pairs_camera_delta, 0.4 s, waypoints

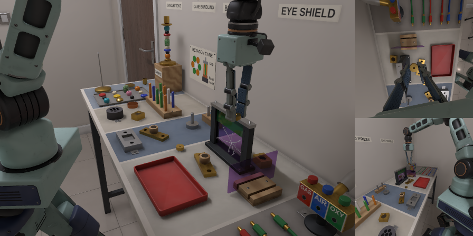R 145 -19 661, 2 91 42, -79 27 -55, 25. Base. Camera 461, -1 -91 -41

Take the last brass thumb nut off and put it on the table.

position x=-23 y=+35 z=-2 rotation rx=+0.5 ry=+43.4 rz=+20.5 grip=-25 | base forward=+0 left=+0 turn_left=+0.0
